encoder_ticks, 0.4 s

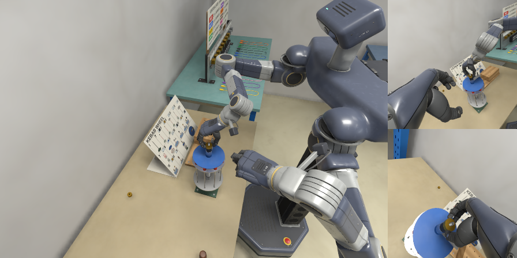R joints 5 92 -89 99 55 -93 95, 451 58 1068, 0 1 -100, 100 -3 0, 24, tips 13 27 124, 24 67 125, 6 65 125, -10 42 56, -22 42 51. L joints 89 71 -40 108 120 -97 -4, 332 291 1237, 0 -42 -91, -79 55 -25, 50, tips 14 -14 124, 24 -79 126, 6 -80 125, -10 -40 66, -21 -39 60. Torso joints 643. Base. Camera 460 648 1753, 6 -71 -71, -100 -5 -4
2102,3096,1032,3174,2675,986,3129,24,13,27,124,24,67,125,6,65,125,-10,42,56,-22,42,51,3065,2861,1593,3275,3419,949,2006,50,14,-14,124,24,-79,126,6,-80,125,-10,-40,66,-21,-39,60,643,0,0,2048

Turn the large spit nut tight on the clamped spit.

2067,3100,1030,3145,2682,940,3184,9,20,48,118,23,59,123,6,57,122,-11,42,56,-21,41,51,3064,2863,1594,3272,3420,948,2005,50,15,-14,124,24,-80,125,6,-80,125,-10,-40,66,-21,-39,59,642,0,0,2048
